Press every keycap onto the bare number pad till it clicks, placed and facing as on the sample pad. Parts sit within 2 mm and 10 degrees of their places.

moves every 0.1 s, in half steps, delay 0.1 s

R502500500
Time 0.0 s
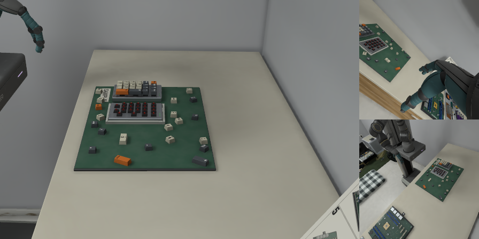C528 R425575460500600500600500499080t513490603i518589604m503590605e363521527

B501497500
B503487502
B506475504
B510463505
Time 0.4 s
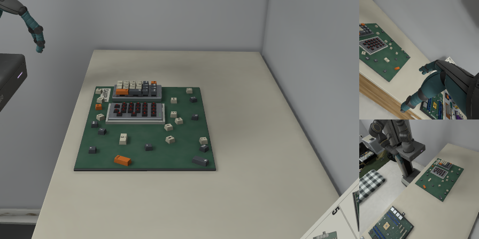C528 R426575458500600500600500499080t513490603i518589604m503590605e364521525

B513453506
B515444507
B516439508
B516437509
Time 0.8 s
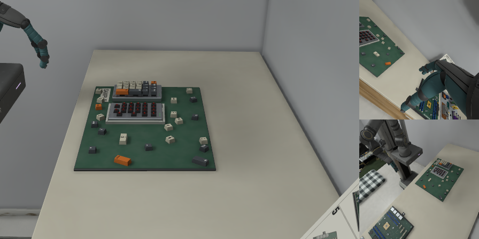C528 R432575438500600500600500501080t513490603i518589604m503590605e369521506

B516437509
B516440508
B514446507
B512455506
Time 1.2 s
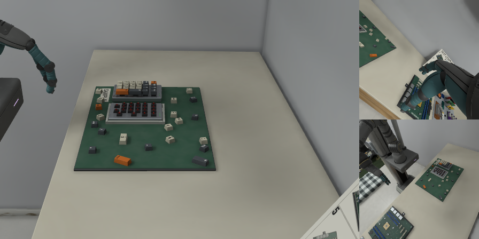C528 R441575414500600500600500503080t513490603i518589604m503590605e376521481

B509465505
R499498504 B506477503
B503489501
hold
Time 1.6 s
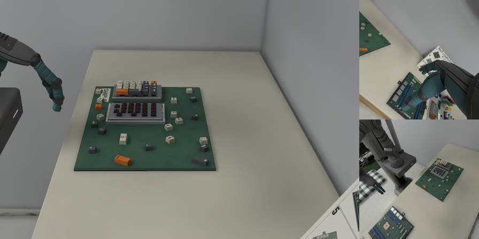C528 R446575402500600501600500505080t513490603i518589604m503590605e381521466

hold
hold
hold
hold
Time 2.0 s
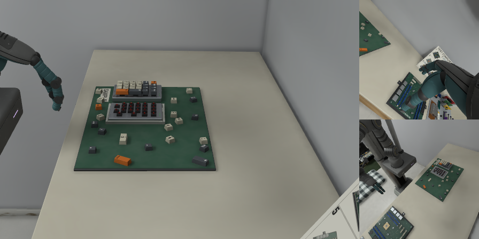C528 R446575402500600500600500504080t513490603i518589604m503590605e381521465

hold
R502502500
R502512500e500512500
R502528500e500530500
R502548500e500546500
R500562500e500554500
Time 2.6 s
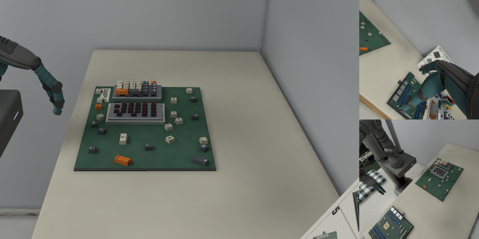C528 R446577402500600500600500504080t513490603i518589604m503590605e381523465

R500566500e500556500
R500562500e500556500
R502560498e500556500
R502556498e500556500
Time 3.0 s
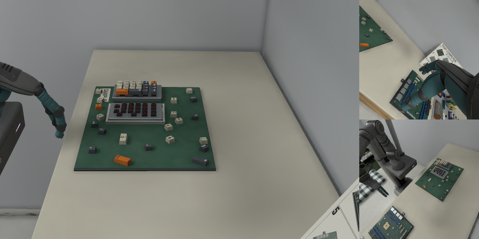C528 R446588402500600500600500504080t513490603i518589604m503590605e381531465

R502556498e500556500
R502556500e500556500
R502554500e500556500
R502550500e500556502
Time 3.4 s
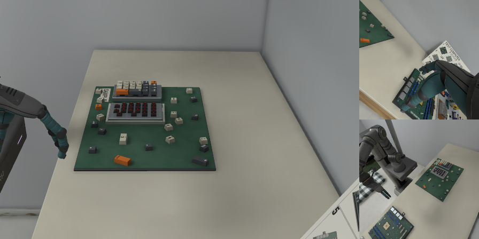C528 R446597402500600500600500504080t513490603i518589604m503590605e381540465

R500538500e500552502
hold
hold
hold
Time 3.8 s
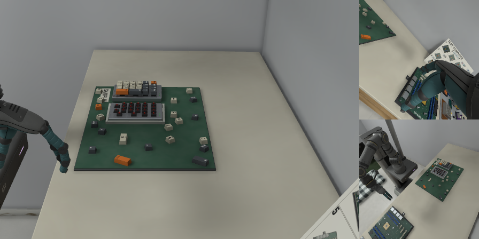C528 R446602402500600500600500505080t513490603i518589604m503590605e381548465

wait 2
Rm500498500
R502500500i498500500m500483498
Ri496500500m500460486
Ri495500500m501452466
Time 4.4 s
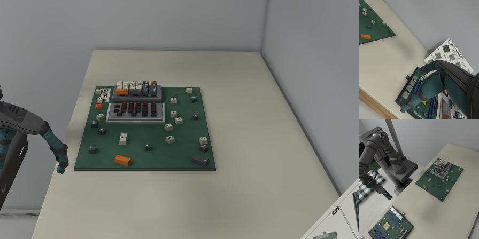C528 R446602402500600500600500504080t513490603i517589604m503580605e381549465

Rm502465461
Rm502485470
hold
hold
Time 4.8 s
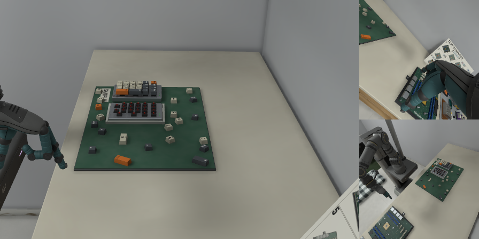C528 R446602402500600500600500504060t513490603i513587604m505537565e381549465

R511502510500502500500t500501500i500499500
R525508522500506500500t500506501i500493501
R550518547500510500500t500512501i500488501
R575528573500516500500t500515501i500490500
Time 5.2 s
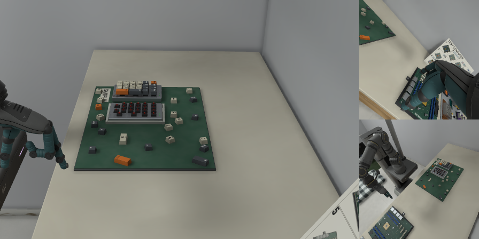C528 R448603404500600500600500503053t513493604i513581606m505537563e381549466

R597540597500520500500t500513500
R613550615500524500500t500505500i500494499
R622556624500526500500t500505500i500498500
R627558629498528500500i500497500
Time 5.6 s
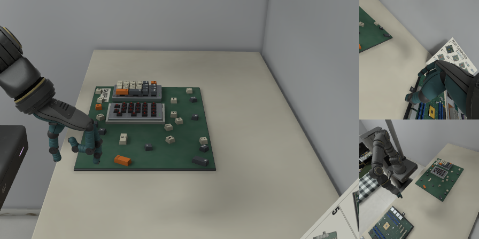C528 R463609419499600501600501492036t513506604i513571606m506537563e380548470

R629560629498528498500t500510500i500493500m500500499
R631560632498528498500t500501500i500499500m500499500
R631562632501526496500t500508499i500493499m500500499
R633562634501526496500t500497500i500502500m499500500
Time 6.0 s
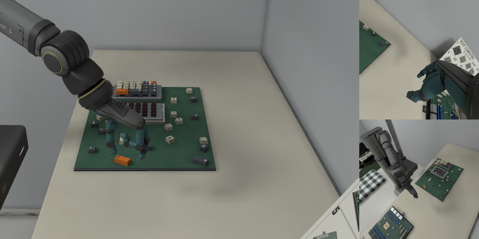C528 R482619439498600500597502476028t513512605i513567606m506537562e385549469

R633564634501526496500t500498500
R631566632501528496500i500504500m500500501
R622564622498526498500
R610560608498524498500e612562534
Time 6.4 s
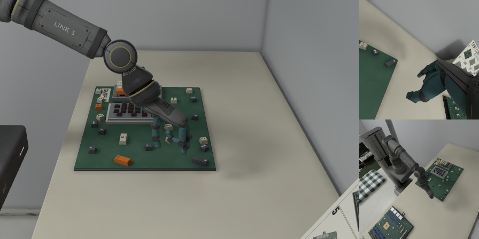C528 R502629460499600501593501463030t513510605i513569606m505537562e401554468

R585548583498518498500
R559538555498514498500
R535530525
R522524505
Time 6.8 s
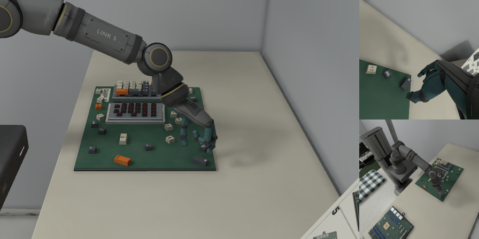C528 R515637473499600500589501454030t513510605i513569605m505537563e417562473

R511518493
R505512493
R503506494
hold
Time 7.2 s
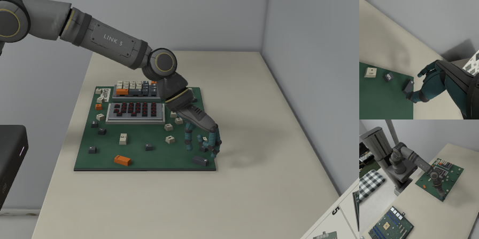C528 R517640473500600500588500453030t513510605i513569605m505537563e420565474

hold
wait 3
R498506500
R496514501500502500500
R496520501
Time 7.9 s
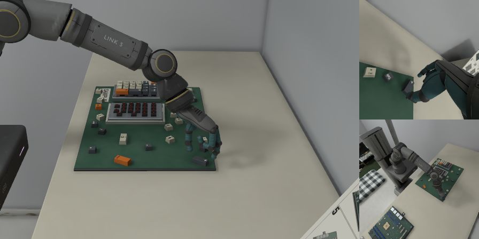C528 R517640473500600500588500453030t513510605i513569605m505537563e420565474

R498524502
R500522500
R500520500
R500516500
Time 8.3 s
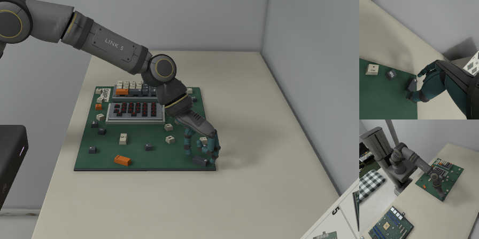C528 R517643473500600500588500452030t513510605i513569605m505537563e421566475

R500514500
R500512498
R500508498
hold
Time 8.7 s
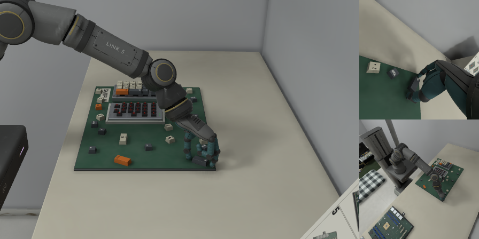C528 R517646473500600500588500452030t513510604i513569605m505537563e421566475

hold
R500500500
R500496500
R500494500
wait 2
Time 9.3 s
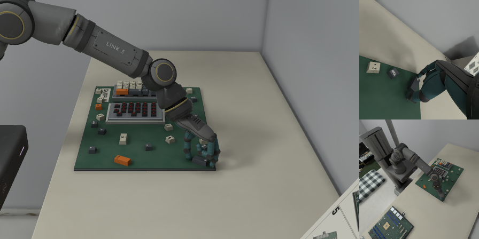C528 R517645473500600500588500452030t513510604i513569605m505537563e421566475

hold
R500498498
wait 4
R500498498
hold
hold
hold
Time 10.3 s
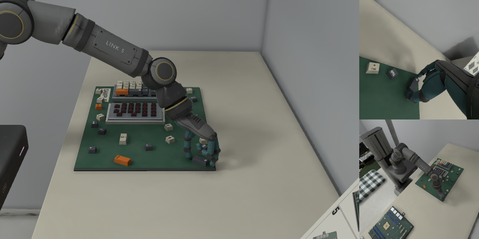C528 R517645473500600500588500452030t513510604i513569605m505537563e421566475

Rt500504500i500497500
Rt500506500i500495500
Ri500495500
Rt500505500i500495500
Rt500504500i500495500
Rt500504500i500495500
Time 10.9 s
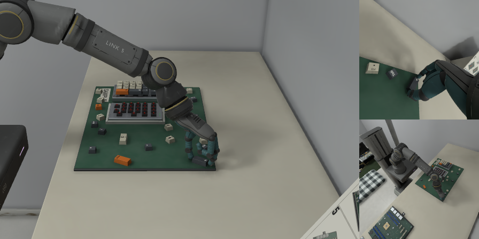C528 R517645473500600500588500452022t513515605i513564605m505537563e421566475

Rt500504500i500495500
Rt500502500i500498500
R500492498t500506499i501494499m500500498
R498484502t500510498i501490498m500500497
R486468514500496500500i501489498
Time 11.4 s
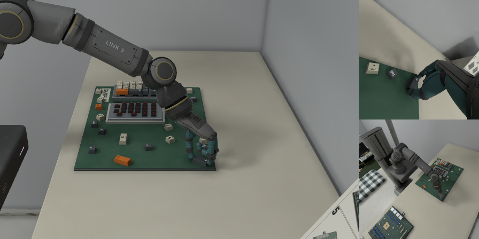C528 R517644473500600500588500452018t513518605i513561605m505537562e421566475

R471458534500490500500t501512497i501488497m500500497
R444462567502480500500m500500497
R418474595502470500500
R399484617500464500500m500500497
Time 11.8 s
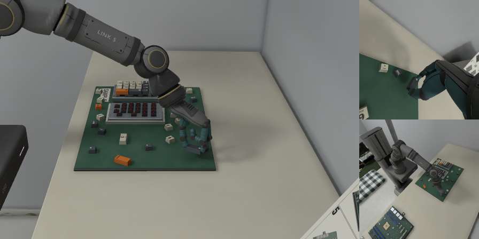C528 R512639479500600500591500458017t513518604i513560605m505537558e417562476

R389488626500460500500
R387482629500458502500
R387476631500458502500m500500498
R387480631500458502500
